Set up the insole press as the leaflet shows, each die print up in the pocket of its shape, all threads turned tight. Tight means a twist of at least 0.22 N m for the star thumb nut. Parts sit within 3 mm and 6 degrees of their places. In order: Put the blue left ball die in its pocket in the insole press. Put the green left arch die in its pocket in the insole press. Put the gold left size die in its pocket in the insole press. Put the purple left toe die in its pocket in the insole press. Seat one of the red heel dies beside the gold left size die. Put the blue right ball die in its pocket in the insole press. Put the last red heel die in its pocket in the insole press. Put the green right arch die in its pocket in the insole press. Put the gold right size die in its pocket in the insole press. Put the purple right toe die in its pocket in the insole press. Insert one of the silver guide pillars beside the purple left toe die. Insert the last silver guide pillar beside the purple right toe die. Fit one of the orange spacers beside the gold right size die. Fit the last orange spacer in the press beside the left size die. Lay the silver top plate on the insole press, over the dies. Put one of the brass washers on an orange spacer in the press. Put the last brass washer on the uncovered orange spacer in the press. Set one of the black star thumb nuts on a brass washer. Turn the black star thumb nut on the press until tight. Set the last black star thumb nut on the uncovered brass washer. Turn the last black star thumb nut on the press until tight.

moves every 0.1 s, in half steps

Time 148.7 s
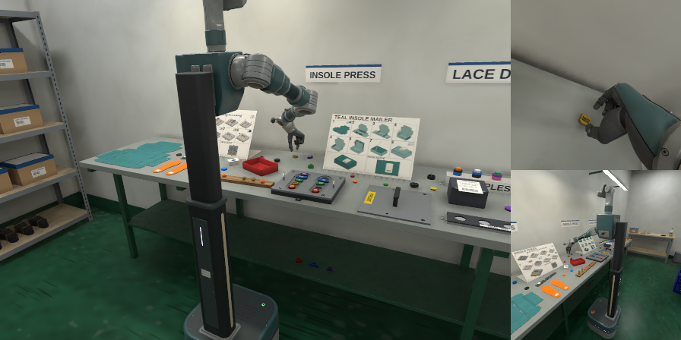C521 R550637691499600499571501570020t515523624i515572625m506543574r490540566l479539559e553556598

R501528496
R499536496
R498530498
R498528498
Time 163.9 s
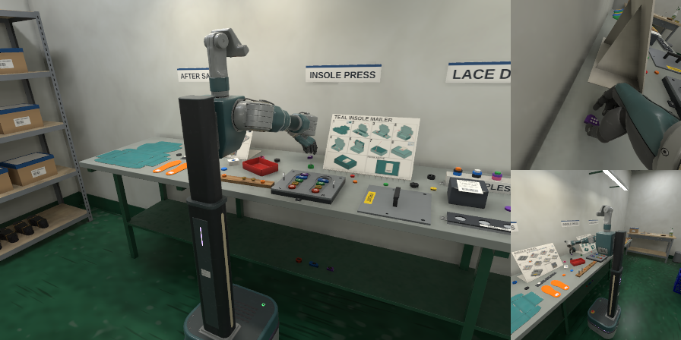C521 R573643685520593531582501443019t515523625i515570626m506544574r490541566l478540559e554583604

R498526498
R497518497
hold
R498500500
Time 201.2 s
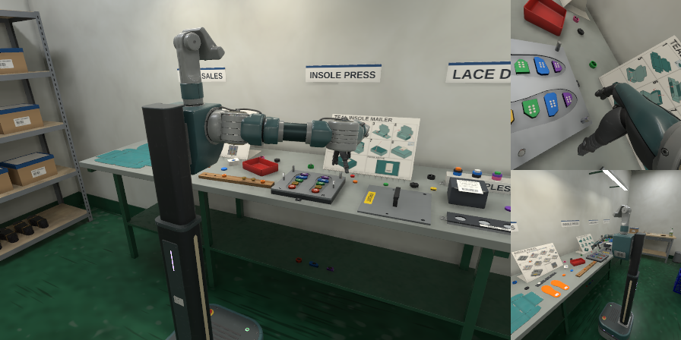C521 R591628590500600500476500597096t515488623i524604625m506607625r490540566l479539559e566566493

R411450497500466500500t500503501i500497501m500497500
R389462502500460500500t500508502i500492501m500491500
R377480508500462500500t500511501i500489500m500488500
R372496513500464502500t500512500m500488500e502500511
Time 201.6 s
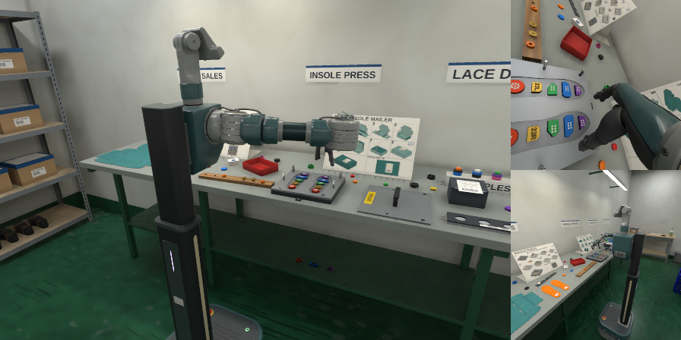C521 R570621590501600501452500588086t515495625i524595627m506598625r490540566l479539559e566564491

R371504517500468502500t500510500i500496498m500488500e503502523
R372508515500472500500t500511500i500494499m500488500e503502523
R371506511500476500500t500512500i500488500m500488500e503504525
R372502507500478502500t500511500i500488500m500488500e502506527
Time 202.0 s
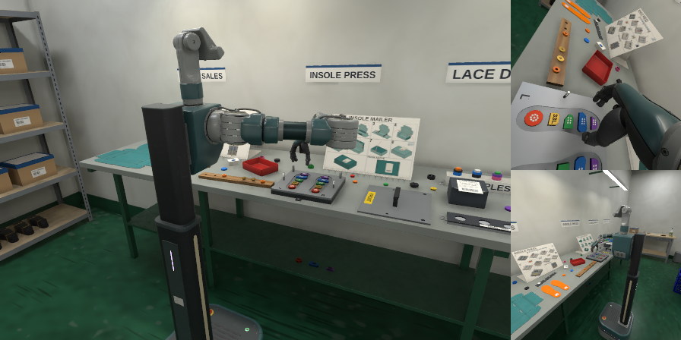C521 R544622593501600501434500575059t515510625i524585625m506582625r490540566l479539559e566565495

R370500502500480502500t500510500i500488500m500489500e502502535
R373502499500484500500t500509500i500495500m500495500e503502533
R378504496500486500500t500502500i500495500m500497500
R393510493500486500500t500503500i500496500
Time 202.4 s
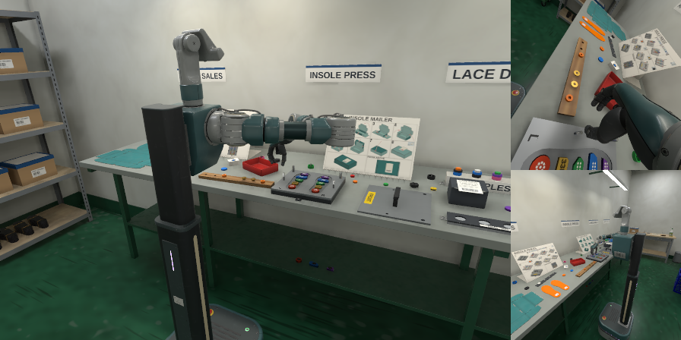C521 R518622594501600501425500566039t515520625i524575625m506573625r490540566l479539559e567565503

R410520492500488500500i500498500m500497500
R436532494500492502500t500509498i500496499m500495498r500500498l500500498
R456538494500496502500t500502500i500499500m500499500r500500501l500499500
R477540495t500499500m500502500r500500501l500500501
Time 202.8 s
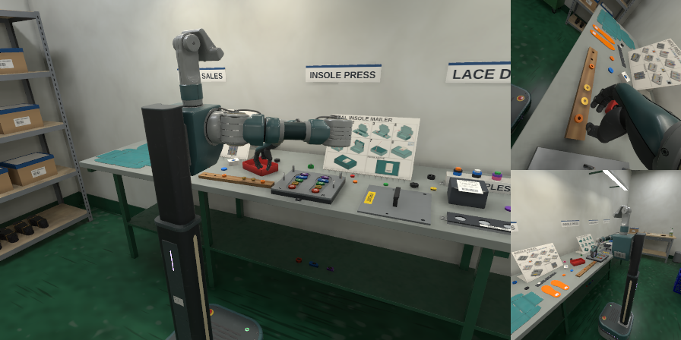C521 R504628592500600500421500562029t515525624i524570625m506569624r490540565l479539558e566569510

R486534497
R494520499
R496506499
hold
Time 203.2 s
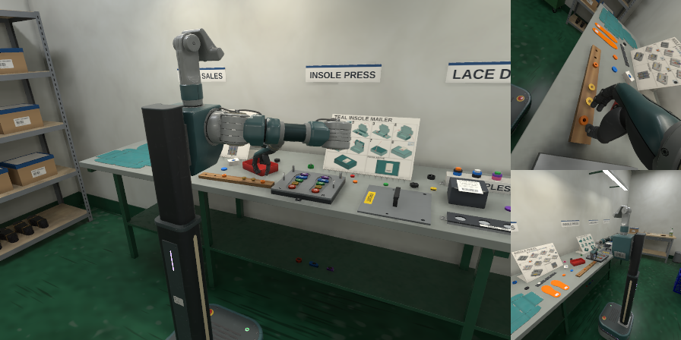C521 R502633592500600500421500562034t515522624i524571625m506572625r490540566l479539560e566571511

hold
R498514498500498500500
R500528498
R500536498
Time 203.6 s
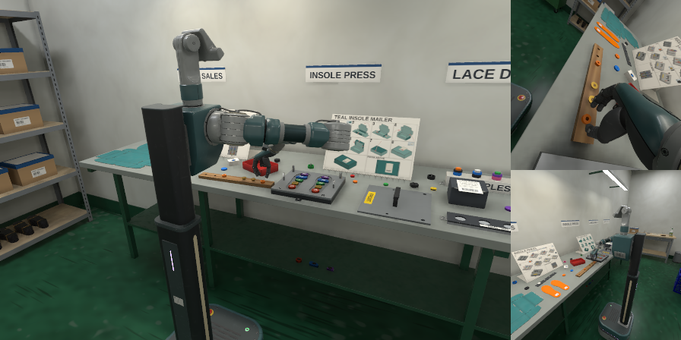C521 R503637592500600500421500561034t515522624i524571625m506572625r490540566l479539560e566572511

R498534500
R496530499500498498500
R498524500t500502500i500497500m500498500
R498514498t500508500i500492500m500492500
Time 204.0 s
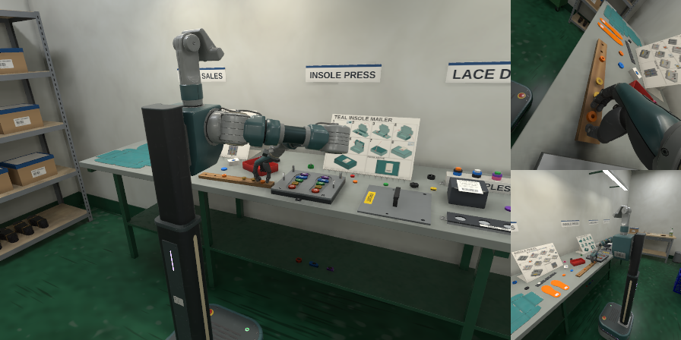C521 R503643592500600500420500560031t515524624i524569625m506570625r490540566l479539560e565575512

Rt500512500i500488500m500489500
Rt500511500i500489500m500489500
Rt500503499i500497499m500499499l500500499
Rt501509497i499497498m500498498r500500497l500500498
